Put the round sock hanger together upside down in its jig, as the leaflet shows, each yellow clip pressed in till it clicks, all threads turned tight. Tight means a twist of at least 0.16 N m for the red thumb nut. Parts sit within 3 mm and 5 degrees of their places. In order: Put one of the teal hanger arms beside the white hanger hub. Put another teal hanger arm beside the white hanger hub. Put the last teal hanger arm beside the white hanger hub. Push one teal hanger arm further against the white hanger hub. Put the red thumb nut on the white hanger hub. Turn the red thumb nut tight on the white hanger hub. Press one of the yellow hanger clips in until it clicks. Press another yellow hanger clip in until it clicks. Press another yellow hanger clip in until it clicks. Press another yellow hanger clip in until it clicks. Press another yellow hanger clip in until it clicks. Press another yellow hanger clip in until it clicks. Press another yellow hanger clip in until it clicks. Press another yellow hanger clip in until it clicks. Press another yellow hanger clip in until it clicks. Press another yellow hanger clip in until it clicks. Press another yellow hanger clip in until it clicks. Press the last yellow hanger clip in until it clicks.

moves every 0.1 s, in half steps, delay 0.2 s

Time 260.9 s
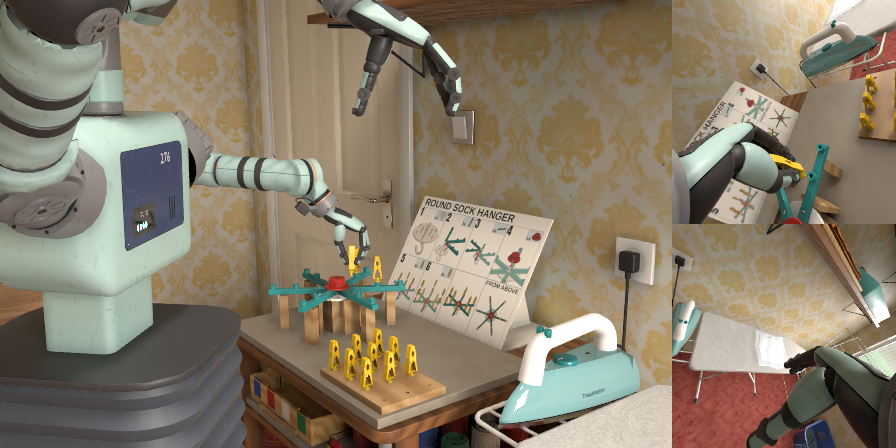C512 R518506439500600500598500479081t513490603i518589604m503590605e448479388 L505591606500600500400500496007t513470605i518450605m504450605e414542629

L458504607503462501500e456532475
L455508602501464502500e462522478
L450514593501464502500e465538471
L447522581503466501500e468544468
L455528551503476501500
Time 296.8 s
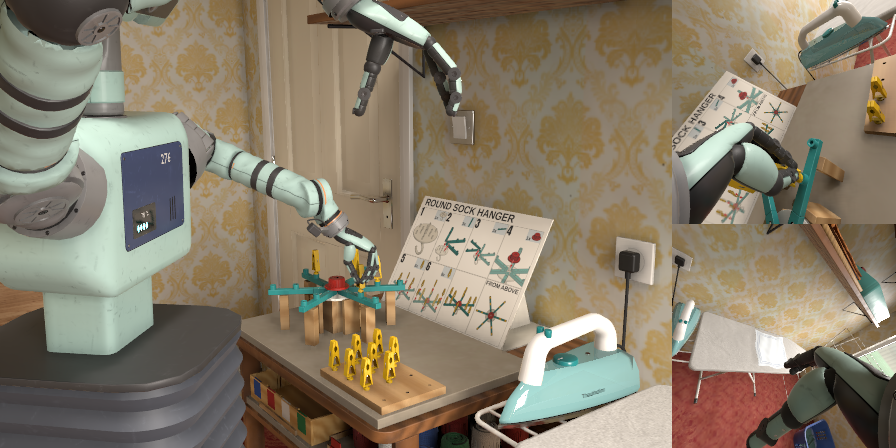C512 R518506439500600500598500479081t513490603i518589604m503590605e448479388 L511603604500600500400500498000t513468603i518460604m505451606e424533632

hold
L497496502t500491497i500504499m503508497
Lt499501500i500501499m502500500
Lt499502500i500500499m501498500
L498496501t499502500i500499500m501498500
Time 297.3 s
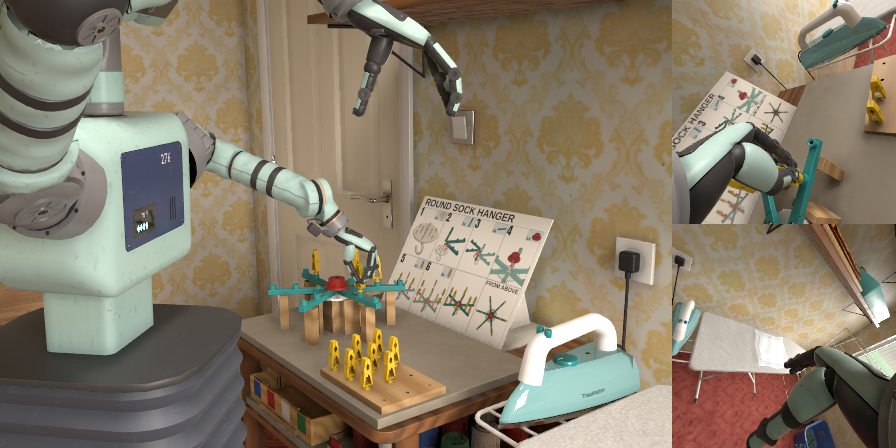C512 R518506439500600500598500479081t513490603i518589604m503590605e448479388 L511602604500600500400500498000t514468603i517458605m501453605e424533632

Lt499502500i500498500m500498500
Lt500502500i500497500m500497500
L497496502500492500500t500509500i500486500m501491499
L497496502500484500500t500509501i500481500m502490499
L498496501501480497500i500482500m502493500
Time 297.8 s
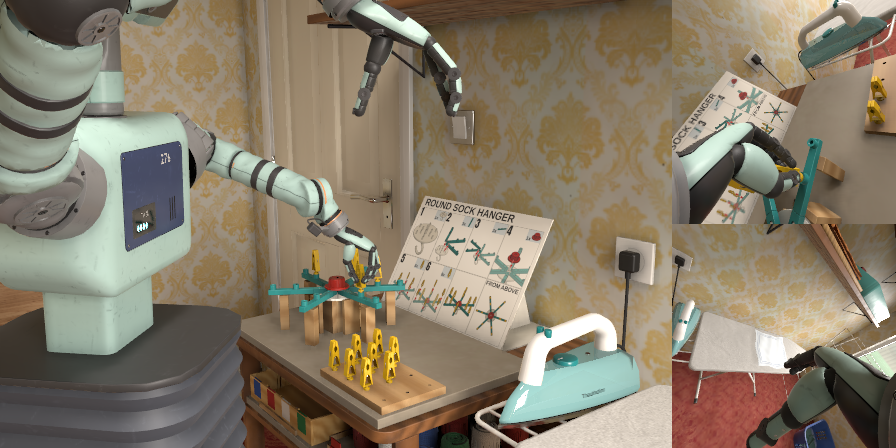C512 R518506439500600500598500479081t513490603i518589604m503590605e448479388 L511602605500600500400500497007t513472603i517455604m501448605e424533632

L499496498501478497500t500504501i500493501m501498501
L497496499500478500500i500501501
L497496499500478500500
L499496498500476500500
L499496498500478500500
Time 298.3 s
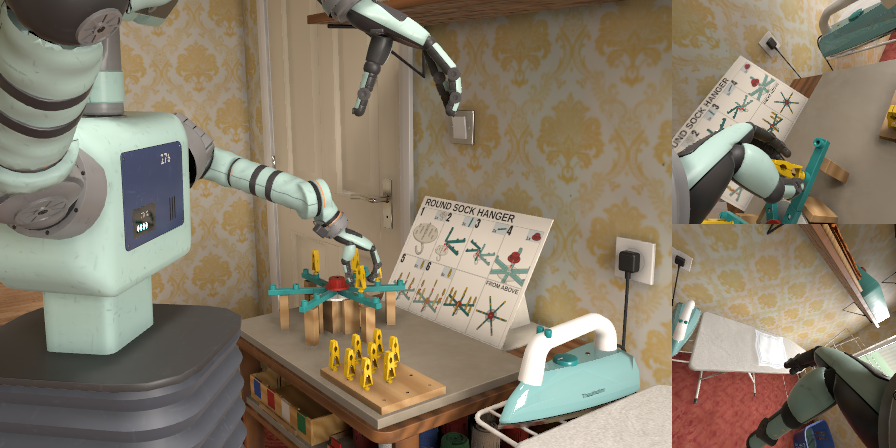C512 R518506439500600500598500479081t513490603i518589604m503590605e448479388 L511602605500600500403500477029t513481604i517439605m503440606e424538631

L497496499500478500500
L497498499500478500500
L497498499500478500500
L497496499500478500500
L497496499500482500500
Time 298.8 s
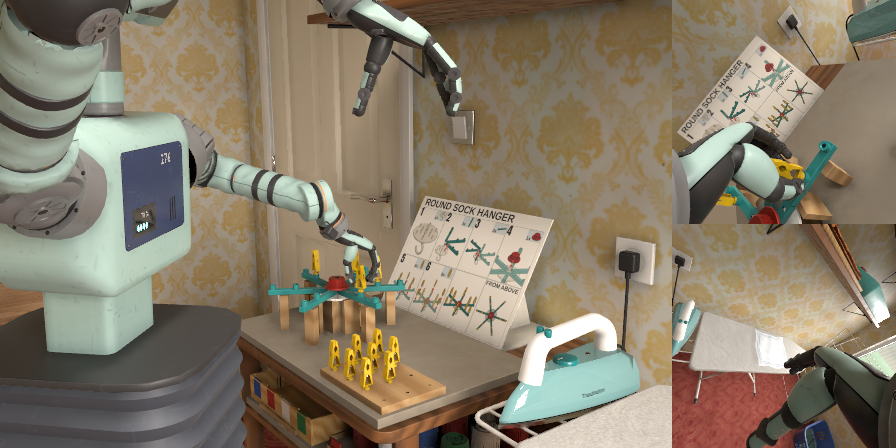C512 R518506439500600500598500479081t513490603i518589604m503590605e448479388 L511603605500600500410500457028t513481604i517440605m503441606e425543631

L497496499502486499500
L497496499502492499500
hold
hold
hold
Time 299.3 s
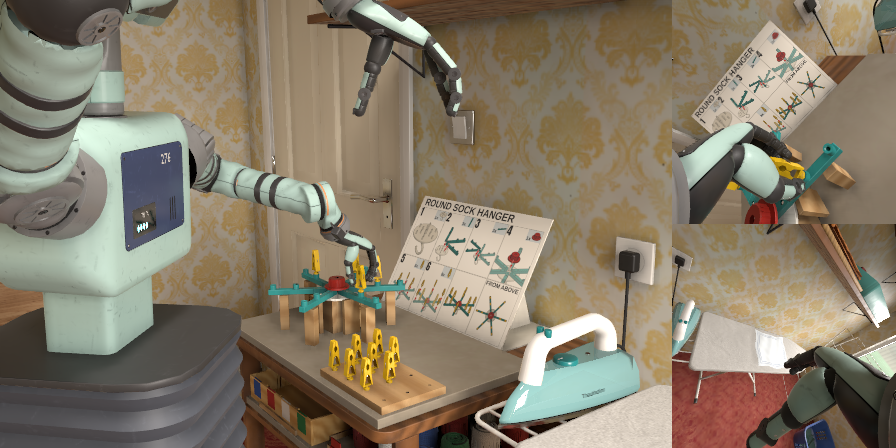C512 R518506439500600500598500479081t513490603i518589604m503590605e448479388 L511602605500600500416501445028t513481604i517440605m503441606e428545630

L499496498
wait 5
L495496499
hold
hold
hold
L499496498500492500500
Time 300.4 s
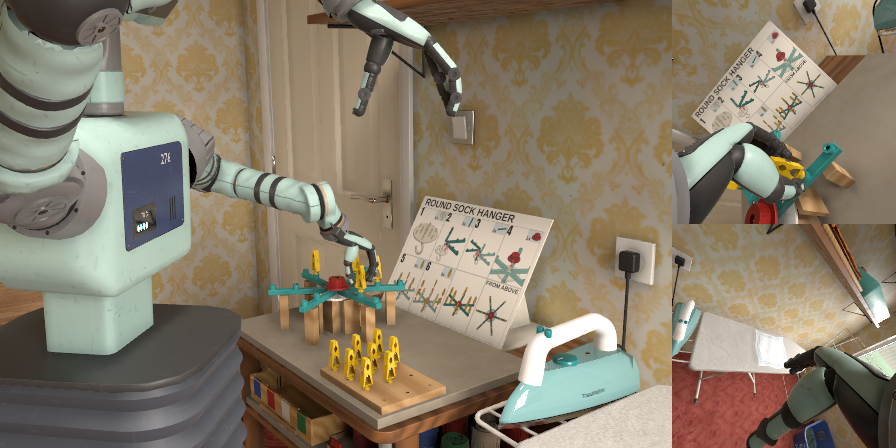C512 R518506439500600500598500479081t513490603i518589604m503590605e448479388 L511602605500600500416501445028t513481604i517440605m503441606e428545630

L499496498500484500500e516502500
L497496499500480500500
L498496501500480500500
L499496498500478500500
L499496498500478500500
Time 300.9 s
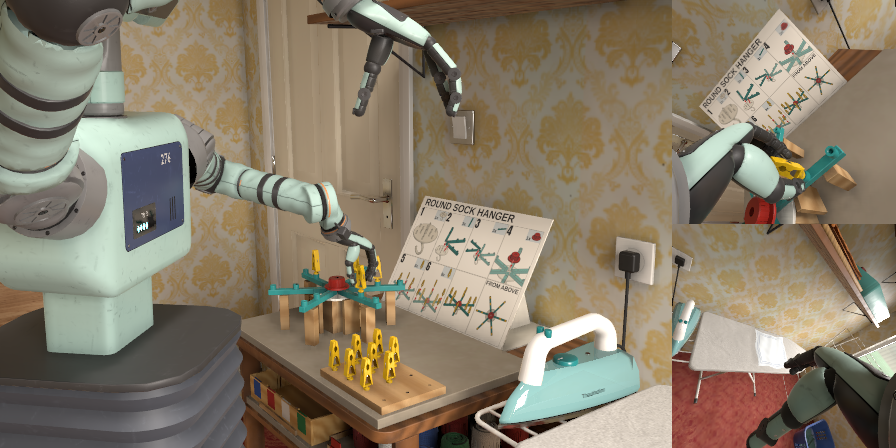C512 R518506439500600500598500479081t513490603i518589604m503590605e448479388 L511602605500600500423500436028t513481604i517440605m503441606e430546630

L497496499500480500500
L497496499500480500500
L499496498500482500500
L499496498500486500500
L497496499500492500500
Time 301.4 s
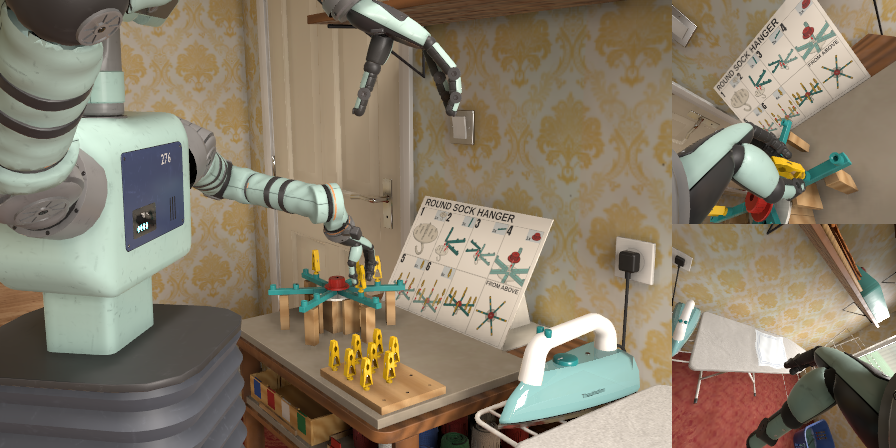C512 R518506439500600500598500479081t513490603i518589604m503590605e448479388 L512602605500600500438500422028t513481604i517440605m503441606e434549629

hold
hold
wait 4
L500500500t500495500i500505500m500506500
hold
Lt500495500i500505500m500506499
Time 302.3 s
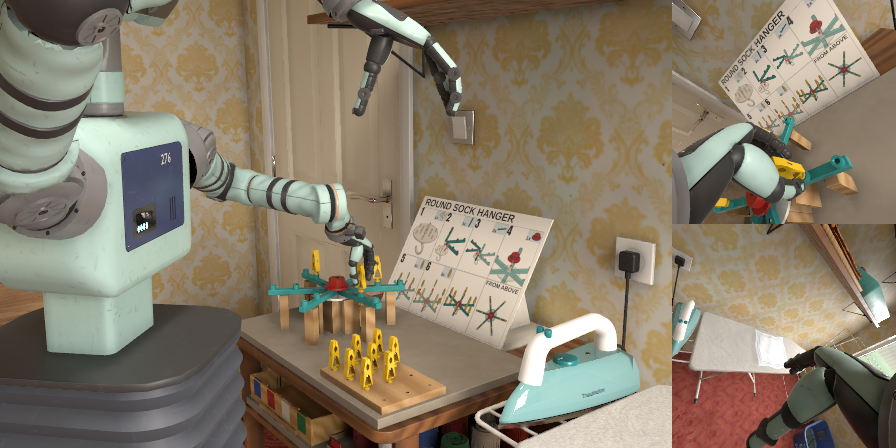C512 R518506439500600500598500479081t513490603i518589604m503590605e448479388 L512602605500600500442500419028t513481604i517440605m503441606e436550628

L497498499t500496500i500505500m500506499
Lt500496500i500505500m500506500
Lt500496500i500505500
Lt500496500i500505500m500505500
L499496498t499500500i500505500
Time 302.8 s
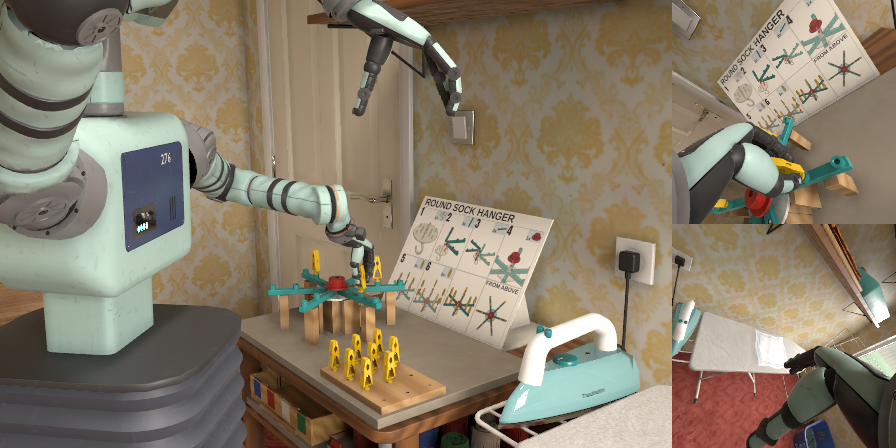C512 R518506439500600500598500479081t513490603i518589604m503590605e448479388 L512603606500600500442500419011t513474604i517449605m503451605e436551628

Lt500496499i500503499m500502499
Lt501489496i500505497m500502498
Lt502482494i500508496m500504498
Lm500505498
Li499510496m501506497
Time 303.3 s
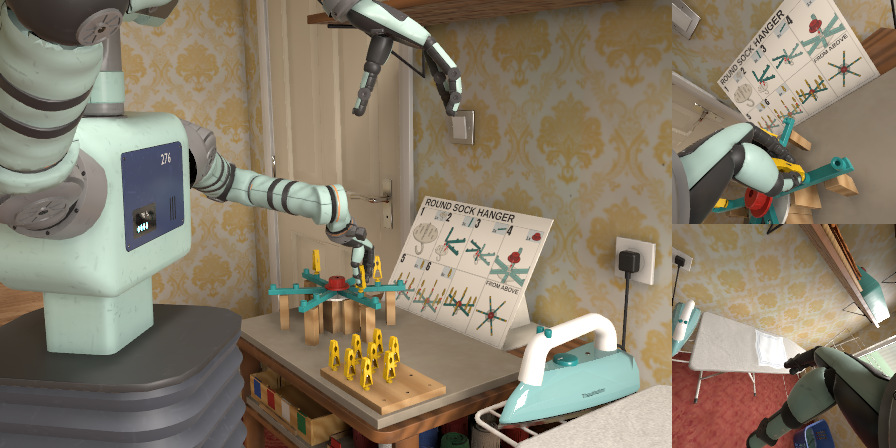C512 R518506439500600500598500479081t513490603i518589604m503590605e448479388 L512603606500600500442500419008t513472604i518451605m503452605e436551628

hold
hold
hold
L497496499500508500500
L496496498502518499500
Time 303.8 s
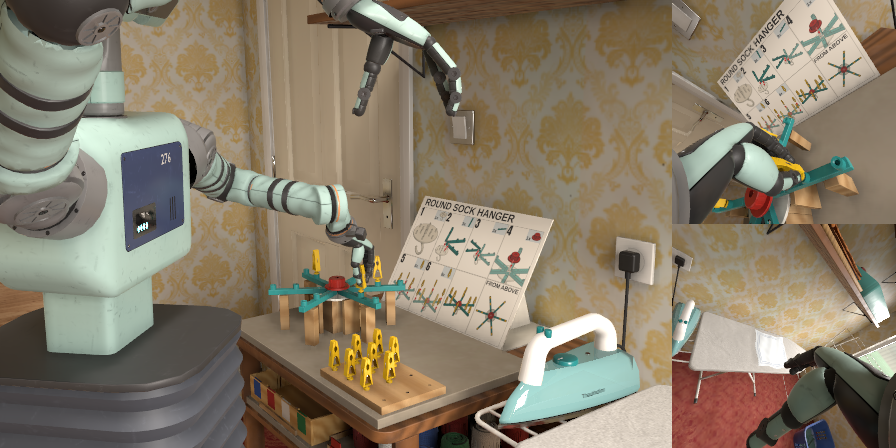C512 R518506439500600500598500479081t513490603i518589604m503590605e448479388 L512603606500600500442500419007t513471604i517452605m504453605e436551628

L496496498502528499500
L496496498502534499500
L496496498501536497500
L496496498501534497500
L497496499502526499500
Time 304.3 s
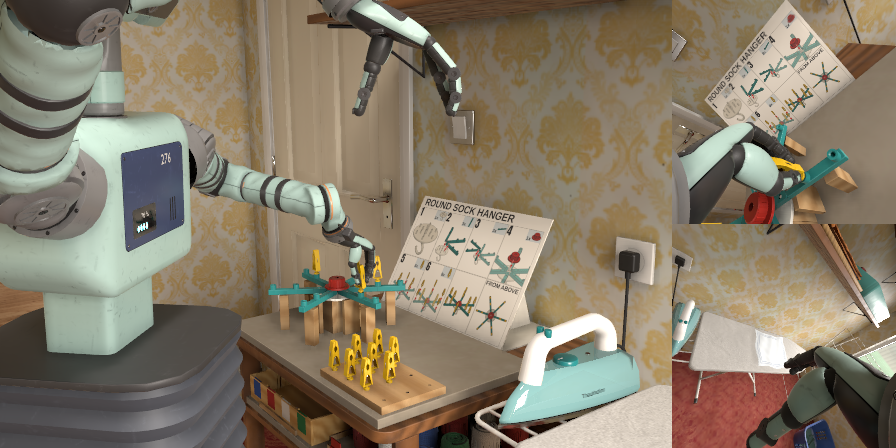C512 R518506439500600500598500479081t513490603i518589604m503590605e448479388 L512603605501600501425501434007t513472604i517452605m504453605e432548629

L499496498502516499500
L499496498501508497500
hold
L497498499500500500500
hold
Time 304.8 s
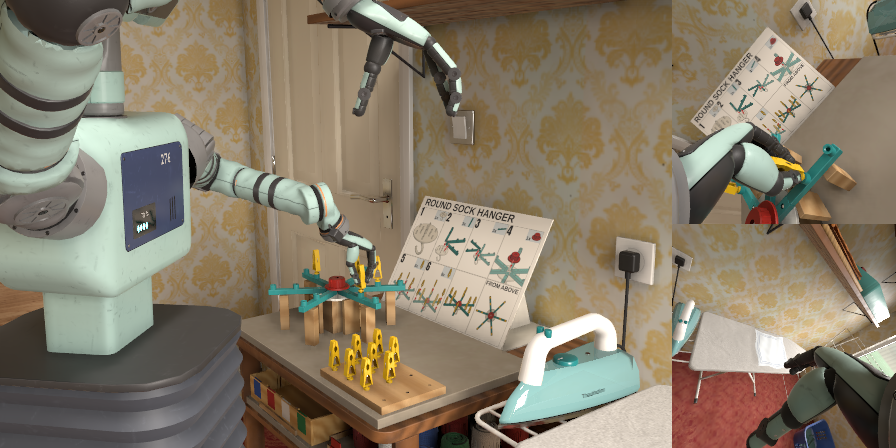C512 R518506439500600500598500479081t513490603i518589604m503590605e448479388 L512603605502600502414503449007t513472604i517452605m504453605e427545630

hold
hold
L496496498498502501500t501484494
hold
L495496499497502499500
L496498500
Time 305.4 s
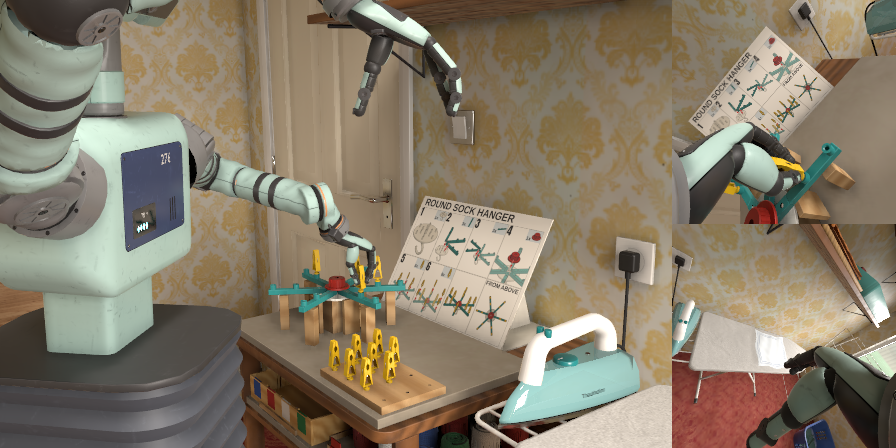C512 R518506439500600500598500479081t513490603i518589604m503590605e448479388 L512603605501600501414502449007t513471604i517452605m504453605e427544630

L497504499
L499510498e504502500
L497514499
L497520499
hold
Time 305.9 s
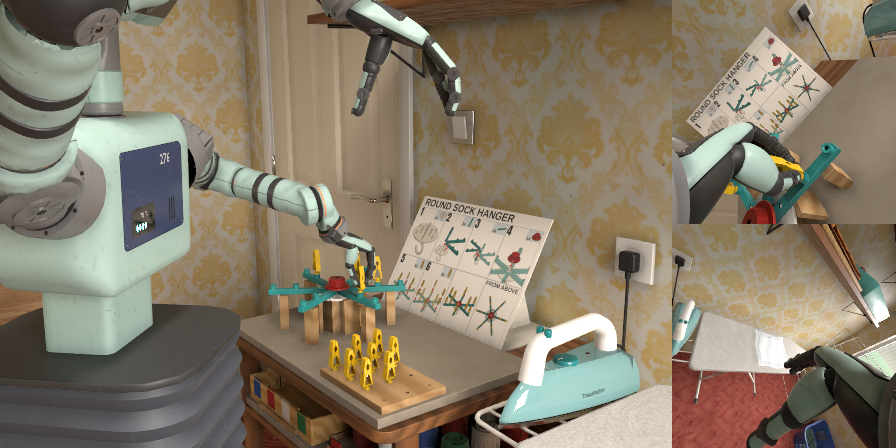C512 R518506439500600500598500479081t513490603i518589604m503590605e448479388 L511604605502600500413502450006t513471604i517452605m504453605e427544630

L498512501
L497498502
L497486499
L499488498
L497490499
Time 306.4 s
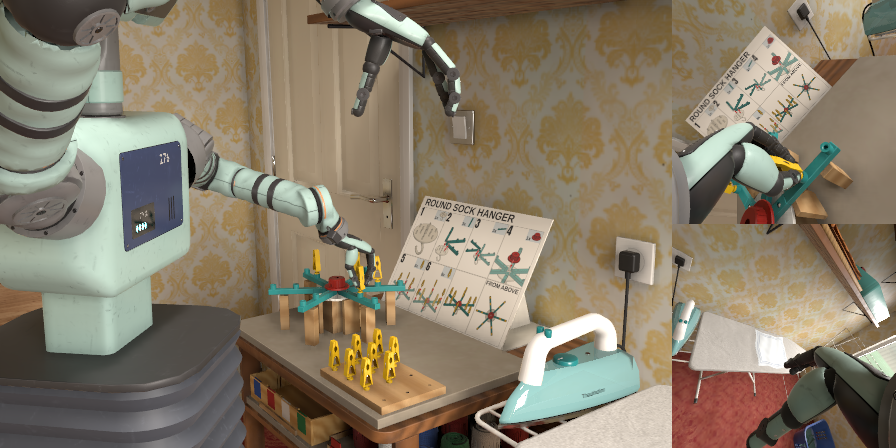C512 R518506439500600500598500479081t513490603i518589604m503590605e448479388 L511604605502600500413502450007t513471604i517451605m504452605e427544630

hold
hold
hold
L499496498
Lt501488496i500508497m500505498
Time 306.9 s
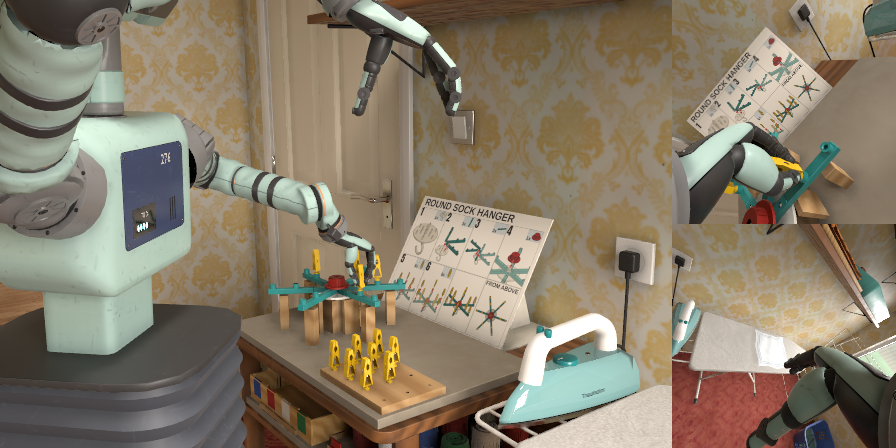C512 R518506439500600500598500479081t513490603i518589604m503590605e448479388 L511603605502600500413501450007t513471604i517451605m504452605e427544630

L499498498t500496499i500503499m500502499
L499500498t500501500i500499500m500499500
L496498498t500501500i500499500
L496492498t500501500i500498500m500498500
L496470498t500502500i500498500m500497500
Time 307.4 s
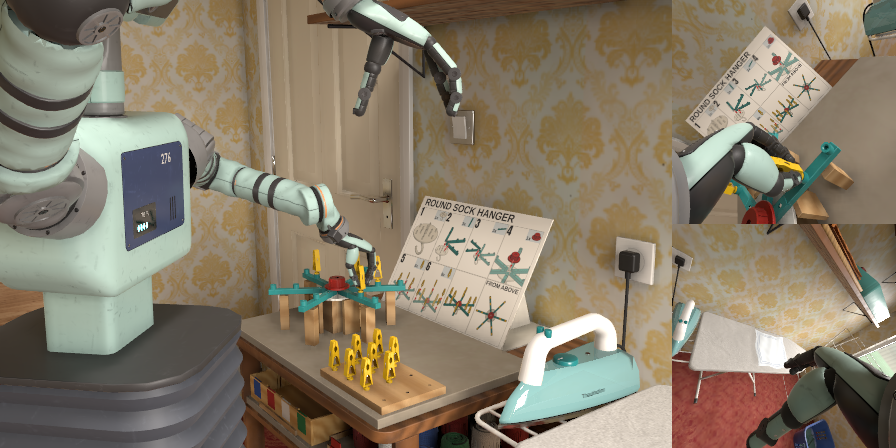C512 R518506439500600500598500479081t513490603i518589604m503590605e448479388 L512604605502600500413501450010t513473604i517450605m504451605e427544630

L496446498502502499500t500505500i500495500m500493500
L498434492501512502500
L501432481501524502500t500503500i500496500
L504446463500530500500
L506462446500534500500m499499500
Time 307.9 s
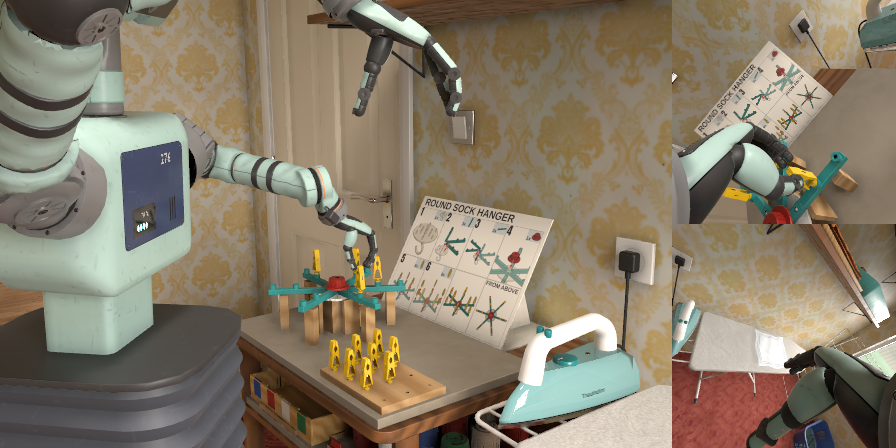C512 R518506439500600500598500479081t513490603i518589604m503590605e448479388 L511592604501600500410501456020t513478604i517445605m504444605e426538631

L507478436500536500500
L506492434500536500500
L508498433500538500500
L508504433500536500500t499500500
L508510433500536500500
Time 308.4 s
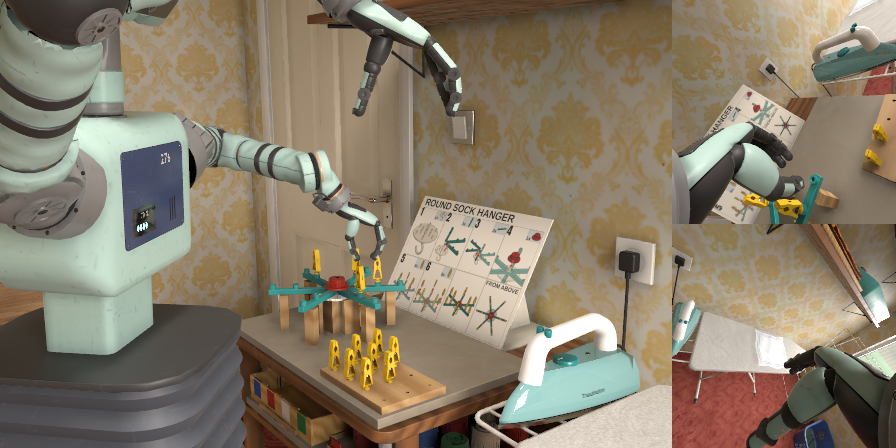C512 R518506439500600500598500479081t513490603i518589604m503590605e448479388 L514586588501600501401501488022t513478604i517444605m503443605e431532632

L508512433500538500500
L506514434498538501500
L506518434498536501500
L507522436498536501500
L508524438498536501500
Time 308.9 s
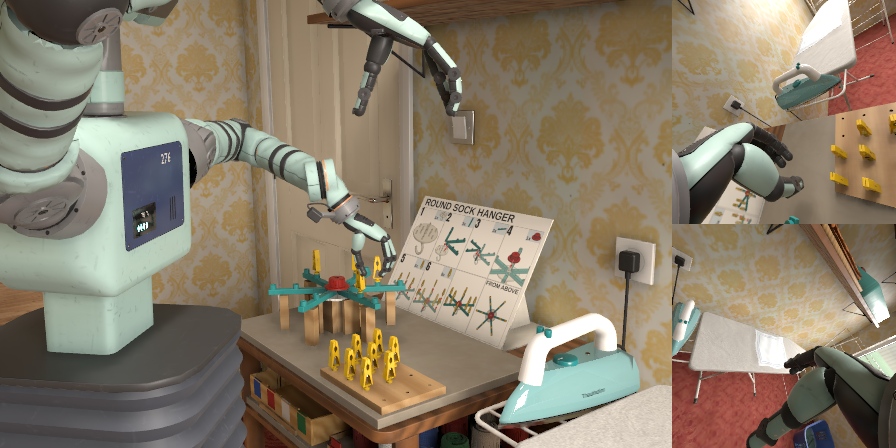C512 R518506439500600500598500479081t513490603i518589604m503590605e448479388 L516590570501600501403500523022t512478604i517444605m503443605e445529631

L506526439497536499500
L506530439497538499500
L506534441500538500500
L505536444500536500500
L504540447498536501500
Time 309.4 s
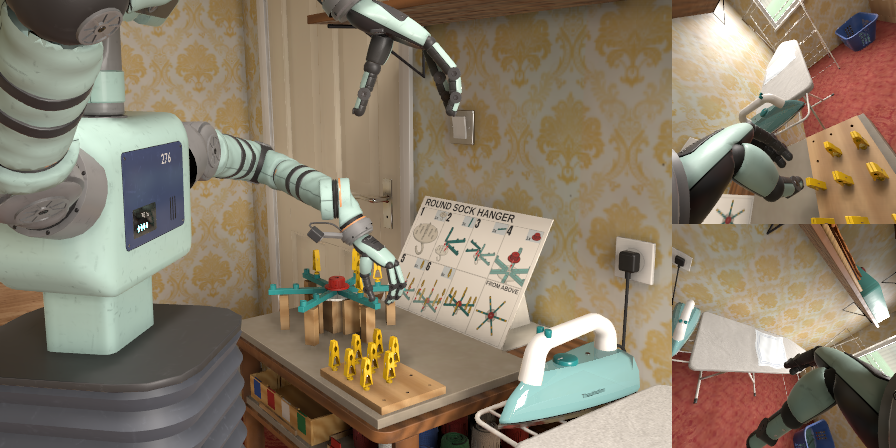C512 R518506439500600500598500479081t513490603i518589604m503590605e448479388 L518598554501600501416500555022t512478604i517444605m503443605e456541627

L504544451498536501500
L503548461500536500500
L502552471500534500500
L500554484499524498500
L499552494499514498500
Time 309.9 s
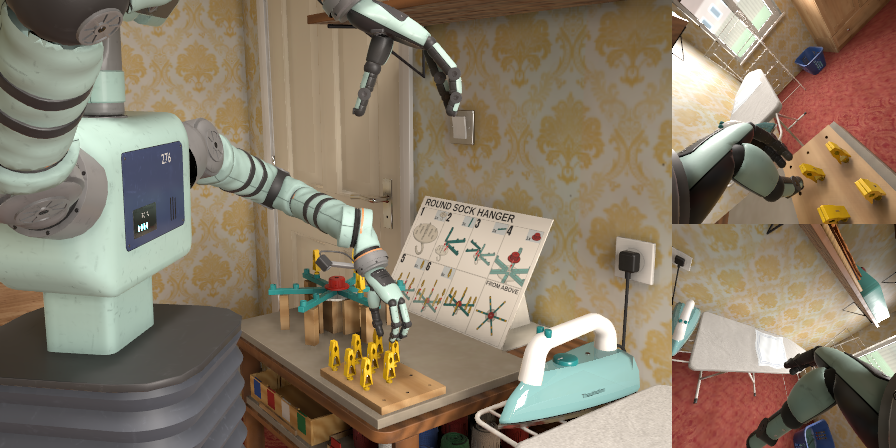C512 R518506439500600500598500479081t513490603i518589604m503590605e448479388 L520611541500600501440499580022t512478604i517444605m503443605e465554620

L498544497
L497536499
L497518499
L497504499
hold
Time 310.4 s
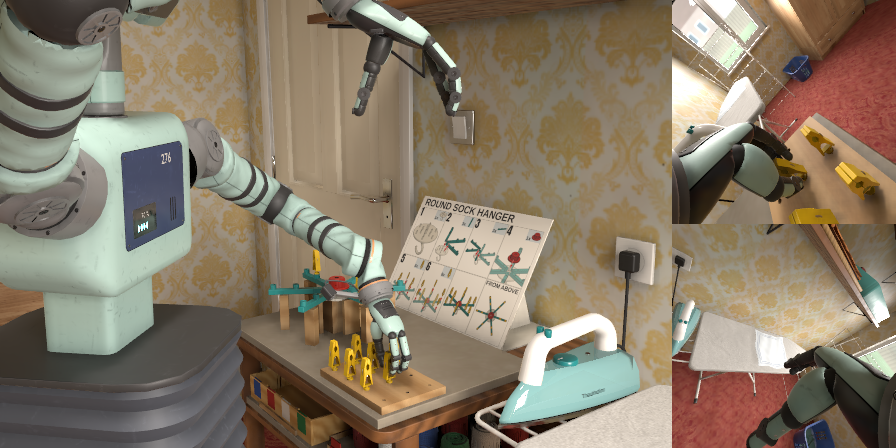C512 R518506439500600500598500479081t513490603i518589604m503590605e448479388 L520624540500600500448500585022t512478604i517444605m503443605e466562616

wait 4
Lt500495500i500504500m500505500
L498498501
Li500504500m500505500
L497498499t500496500i500504500m500505500
Lt500496500i500504500m500505500
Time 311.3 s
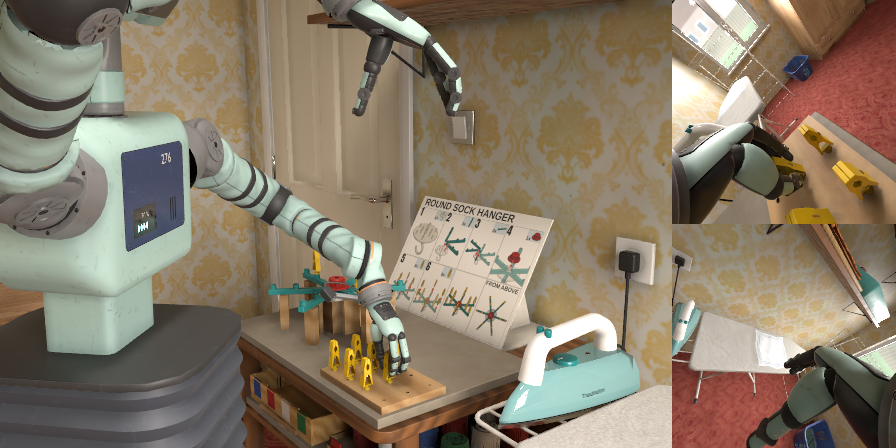C512 R518506439500600500598500479081t513490603i518589604m503590605e448479388 L520625540500600500448500585016t512475604i517446605m503447605e465562616

Lt500496500i500504500m500506500
Lt500499500i501500500m500501500
L500494500t501493497i500504498m501502498
L502474503500502500500t501486495i500508497m501504497
L506452510500504500500t502482493i499510496m501506497
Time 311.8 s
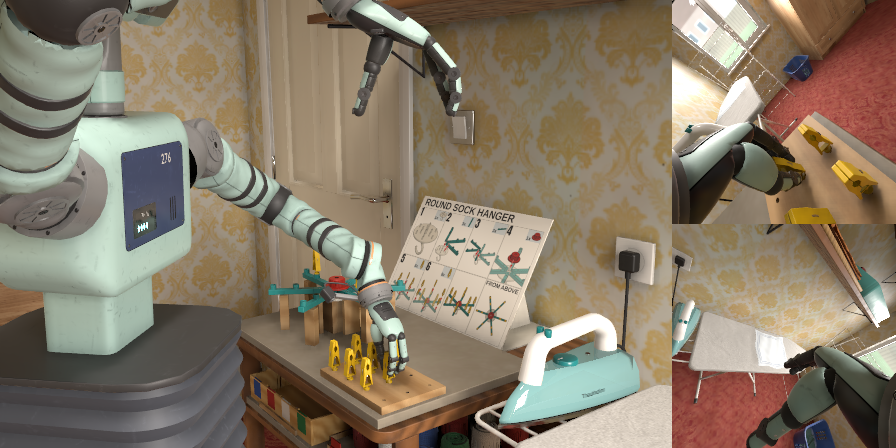C512 R518506439500600500598500479081t513490603i518589604m503590605e448479388 L520625540500600500448500585009t513473605i518450606m503452606e465562616

L504436535500510500500m500506497e502444527
L498430561500514500500
L487438579500514500500t501484494
L476446587500516500500i500510496
L467454591499516503500
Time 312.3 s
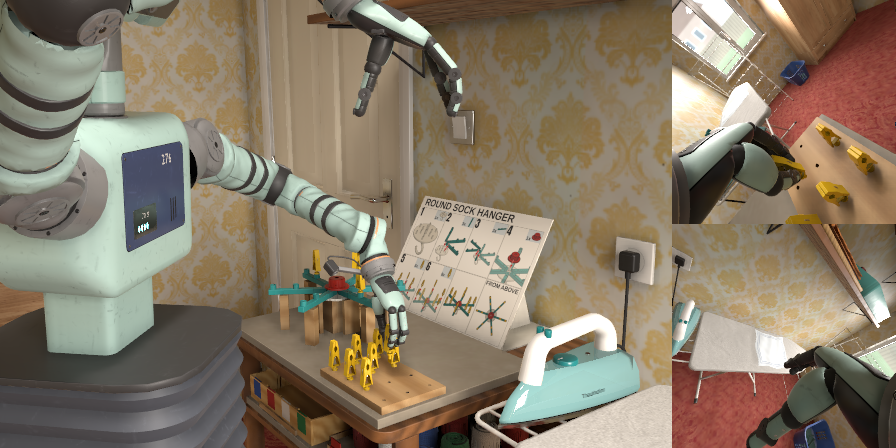C512 R518506439500600500598500479081t513490603i518589604m503590605e448479388 L521612547501600500454500589007t513470604i517451605m504451605e465550622

L460460592499516503500
Re501498502 L458466591500516500500e451414514
L457470589500514500500e453420506
L457474582501514502500e448452506
L458478575501516502500e441496510
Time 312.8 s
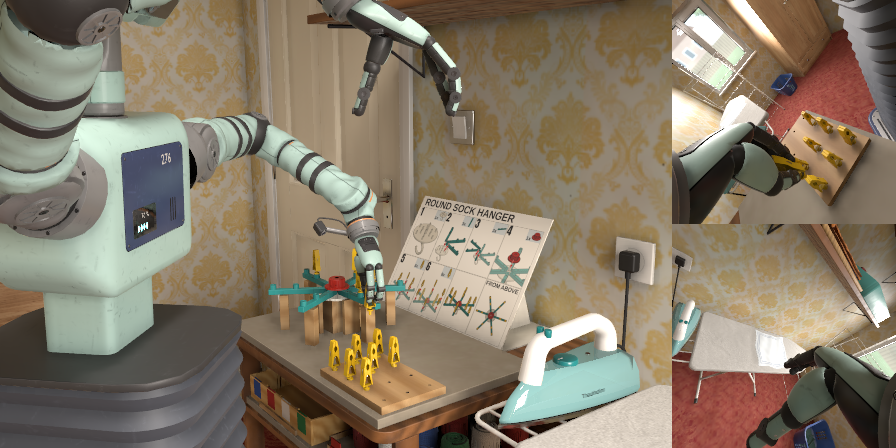C512 R518506439500600500598500479081t513490603i518589604m503590605e448479388 L513601572501600500467501594007t513471604i518451605m503451605e453523629

L452480581501516502500e423528514
L446480586501514502500e407552511
L443482590503514501500e412560504
L441486589503516501500e429560497
L437492587501516502500e439558491
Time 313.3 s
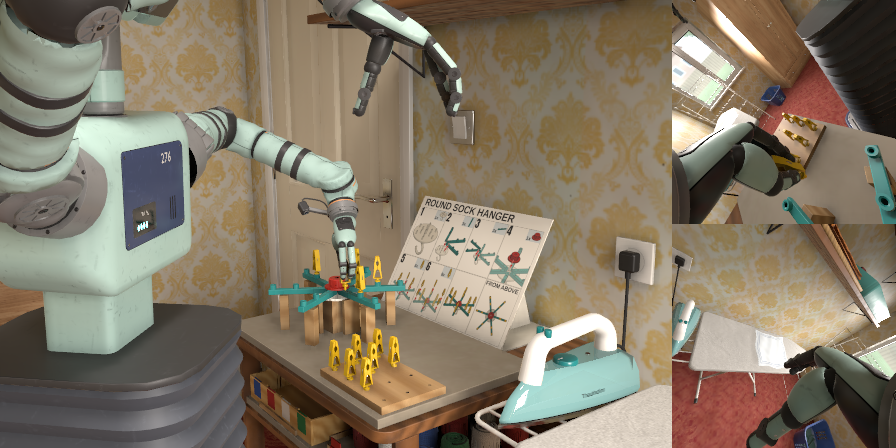C512 R518506439500600500598500479081t513490603i518589604m503590605e448479388 L501595595501600499481501598007t513471604i518451605m503451605e433524632

L435498583501514502500e450542489
L431504576501514502500e455526489
L426514568504516502500e459522489
L438522545504512502500e469518490
L460524518501508502500e479516491
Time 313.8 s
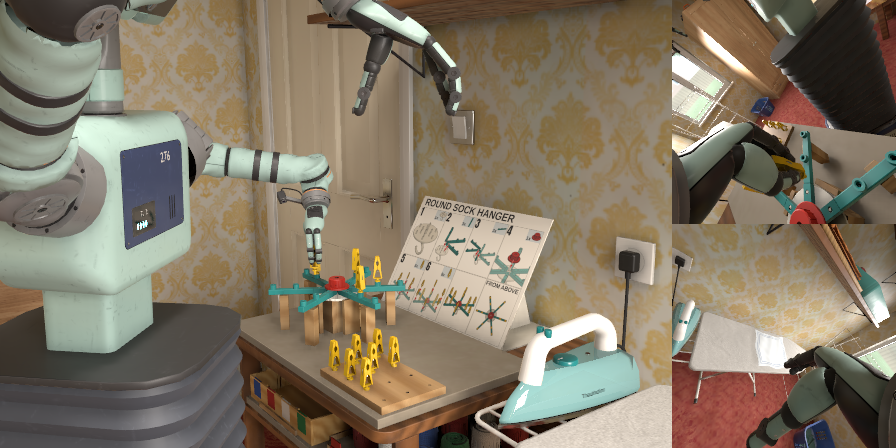C512 R518506439500600500598500479081t513490603i518589604m503590605e448479388 L484594618501600499495501600007t513471604i518451605m503451605e416537630

L477520504
hold
hold
hold
hold
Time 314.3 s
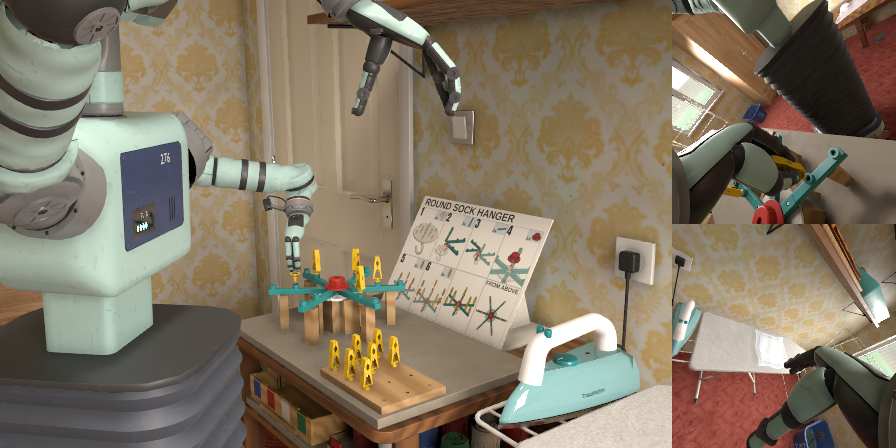C512 R518506439500600500598500479081t513490603i518589604m503590605e448479388 L475599624500600499501501600007t513471604i518451605m503451605e410541628

hold
hold
L499500498500504500500
L499502498500506500500
L499506498
L499512498
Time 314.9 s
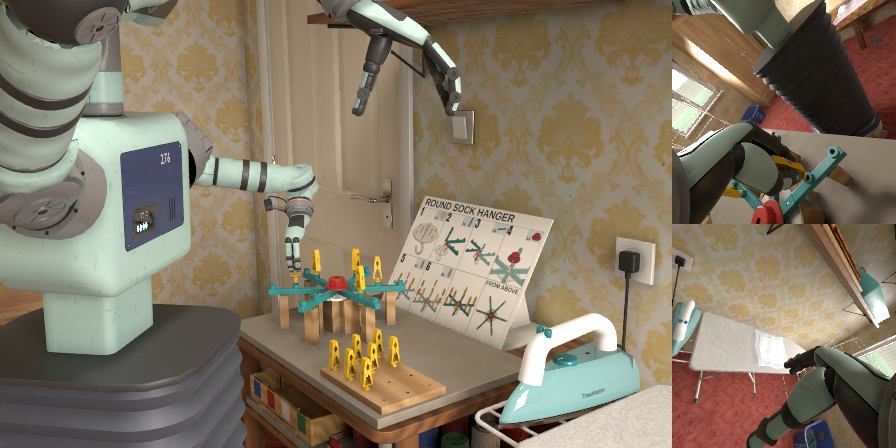C512 R518506439500600500598500479081t513490603i518589604m503590605e448479388 L475600624500600500503500600007t513471604i518451605m503451605e411541628

L497516499t503484494
L497518499
L499518498
L497520499
L497518499
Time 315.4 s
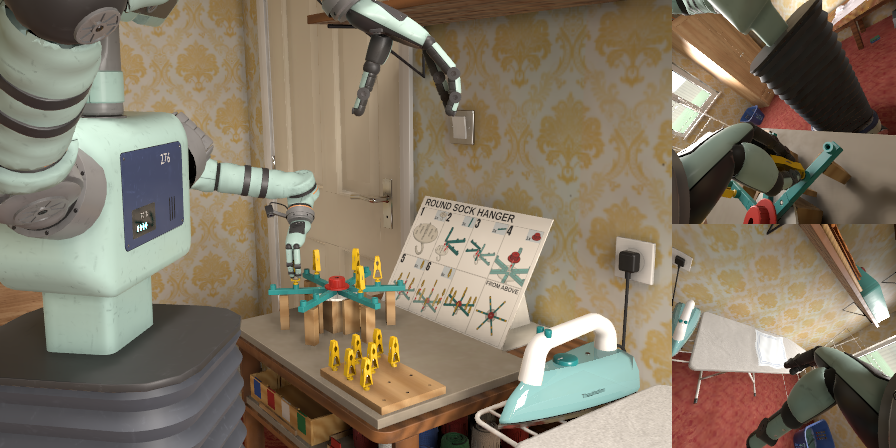C512 R518506439500600500598500479081t513490603i518589604m503590605e448479388 L475604624500600500504500600006t513471604i518452604m503452605e412544628

L497510499
L497496499
L497484499
L497486499
hold
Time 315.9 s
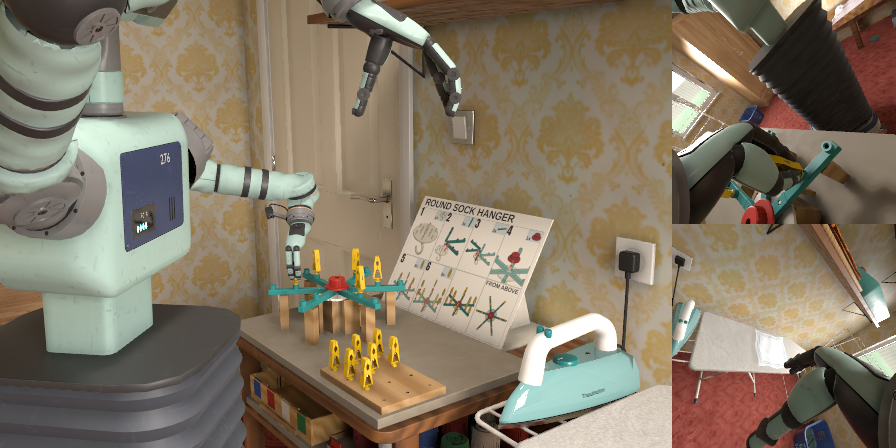C512 R518506439500600500598500479081t513490603i518589604m503590605e448479388 L475604624500600500504500600007t514471604i518452604m503452605e412544628

hold
L496496498t501487496i499507498m500505498
L497500499t500496499i500502499m500502499
Lt500501500i500499500m500499500
L499492498t500501500
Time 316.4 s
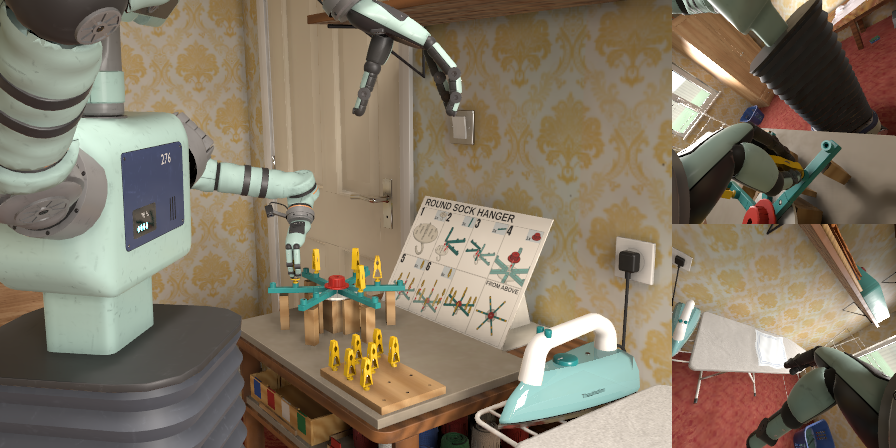C512 R518506439500600500598500479081t513490603i518589604m503590605e448479388 L475603624500600500504500600007t513471604i518451605m503452605e412543628

L499470498t500502500i500498500m500498500
L502446499t500502500i500498500m500498500
L521430500500496500500t500504500i500495500m500494500
L545424497500492500500i500495500e529476511
L563430482500488500500e543490510
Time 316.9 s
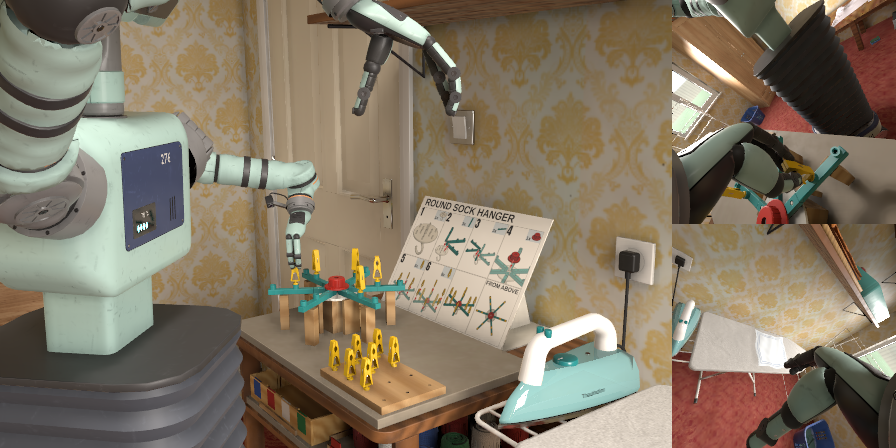C512 R518506439500600500598500479081t513490603i518589604m503590605e448479388 L476596625500600500503500600013t513474604i518448605m503449605e411540629

L574444464500486500500i500498501m500498500
L574462444500486500500
L569476428500486500500
L562488419499486498500
L556498413499486498500
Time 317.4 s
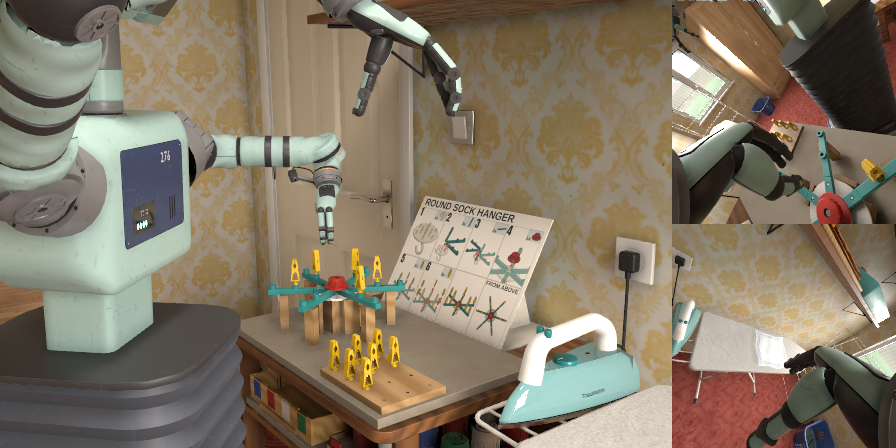C512 R518506440500600500598500479081t513490603i518589604m503590605e448478388 L495582615499600500492500600021t513477604i518443606m503444605e423534632

L550508409499486498500
L545514405498486497500
L539518404498486497500t499501500e545502497
L535522404499486498500e553498495
L530528404499486498500
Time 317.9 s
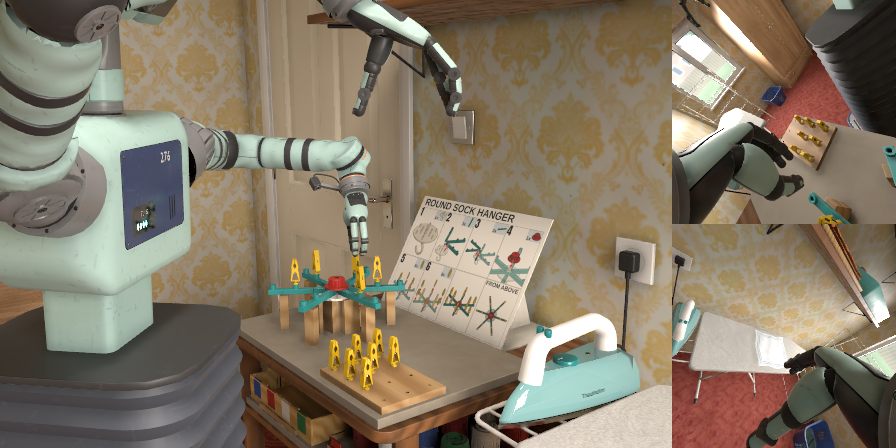C512 R518506439500600500598500479081t513490603i518589604m503590605e448478388 L510584591499600500479499598021t513477604i518443606m503443605e436534632

L527530402498484497500
L521534403498484497500
L514538404498486497500
L509542403498486497500e548564475
L503546404499486498500e542578469
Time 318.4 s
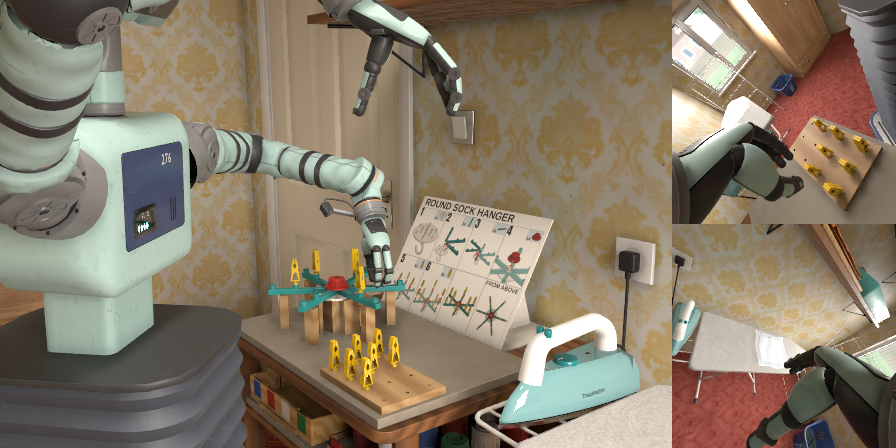C512 R518506439500600500598500479081t513490603i518589604m503590605e448479388 L517593565499600501465499594022t512478604i518443606m503443605e452536629

L493550407499488498500e534584462
L482554409499488498500
L468558419499486498500
L456560435499486498500
L460558458499490498500
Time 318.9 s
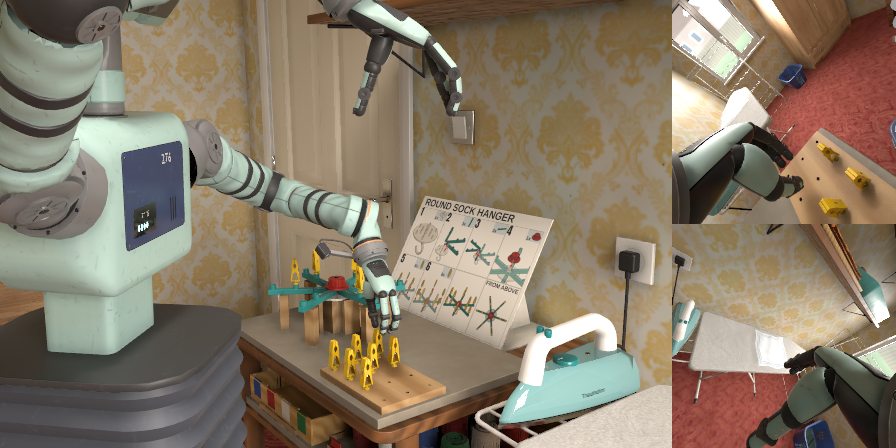C512 R518506439500600500598500479081t513490603i518589604m503590605e448479388 L516608540499600501453499588022t512478604i518443606m503443605e463556620

L474552478
L487546494
L495536499
L497520499
hold
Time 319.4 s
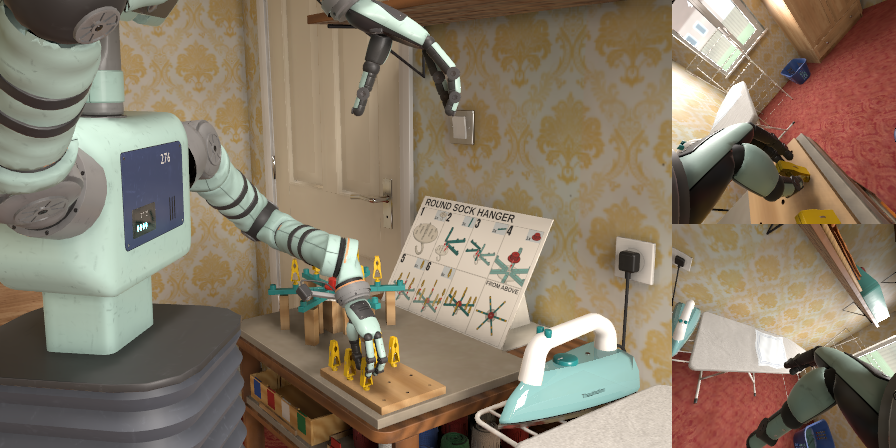C512 R518506439500600500598500479081t513490603i518589604m503590605e448479388 L509623533500600500448500586022t512478604i518443606m503443605e458570613

L497498499
hold
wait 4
L500498500
hold
L500496500
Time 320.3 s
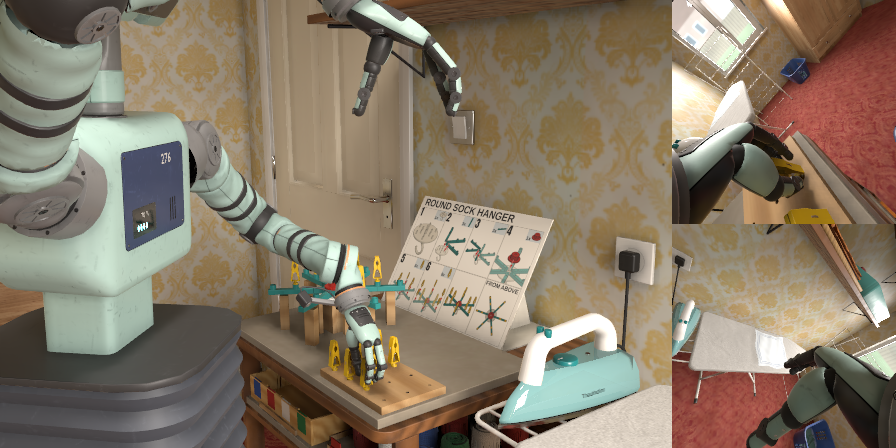C512 R518506439500600500598500479081t513490603i518589604m503590605e448479388 L509625533500600500448500586022t512478604i518443606m503443605e457572613

hold
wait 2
L500500500t500495500i500506500m500505500
hold
Lt500495500i500507500m500505500
L497498499t500496500i500507499m500505500
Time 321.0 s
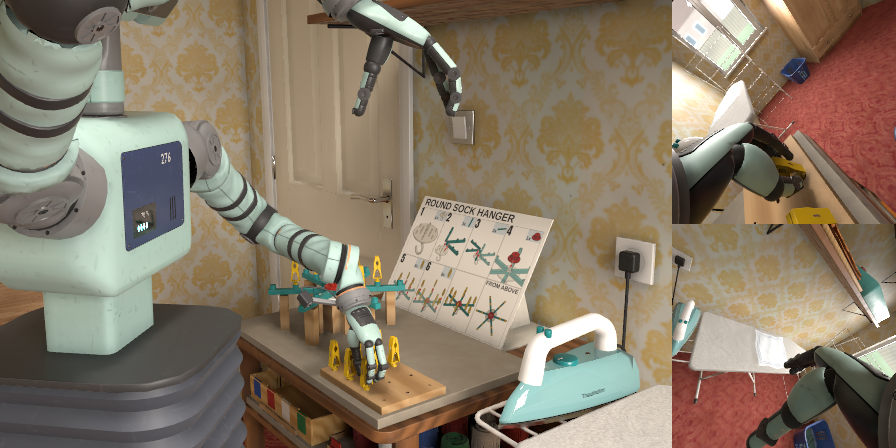C512 R518506439500600500598500479081t513490603i518589604m503590605e448479388 L510625533500600500448500586020t512477604i518445606m503444605e457572613

Lt500496500i500507499m500505500
Lt500501500i500501500m500505500
Lt501495498i499503499m500501499
L500494500t502488496i499507497m500502498
L504472502500496500500t502481494i499511496m501503498e502496503
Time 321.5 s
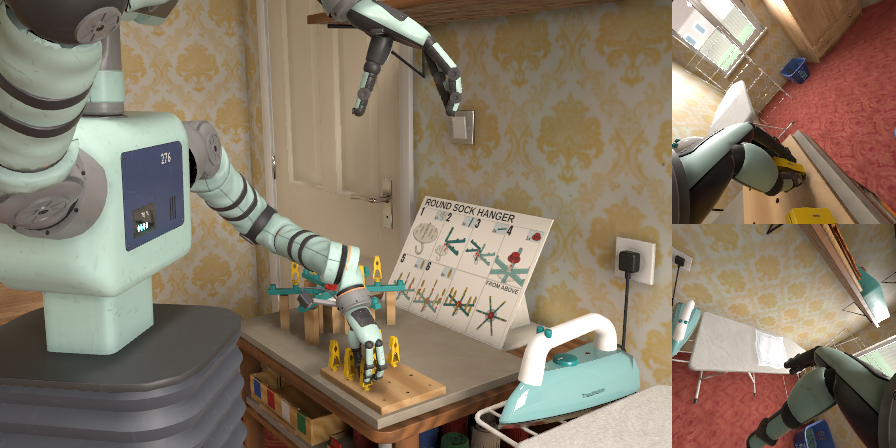C512 R518506439500600500598500479081t513490603i518589604m503590605e448479388 L510625533500600500448500586009t512474605i518452606m503451606e457572613

L510448510500494500500t502482493i499511495m501505497
L514434533500490500500t502482494i499512495
L512426558500484500500t502483494
L503430577500482500500m500505498
L493440589500482500500
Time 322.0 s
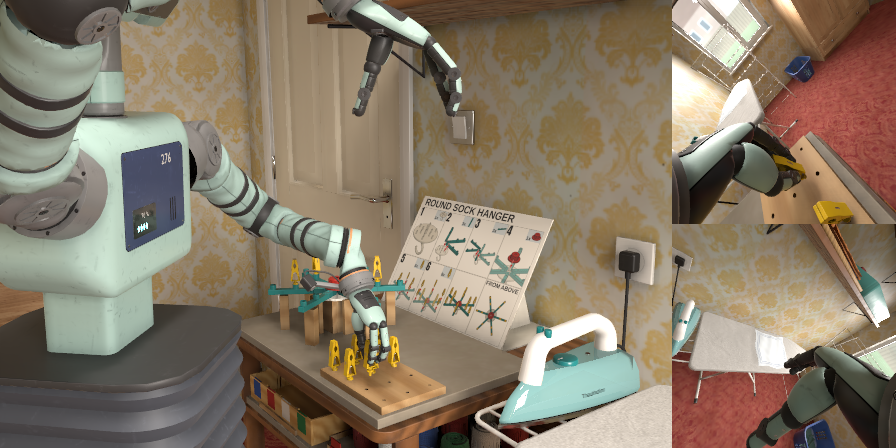C512 R518506439500600500598500479081t513490603i518589604m503590605e448479388 L512616536500600500444500583007t513471604i518452605m504451605e458567616

L484450597500482500500e443402549
L476456599500482500500e433394540
L472462597500482500500e427398530
L470468596502482499500e420422518
Re499500498 L463474597503484501500e405460508
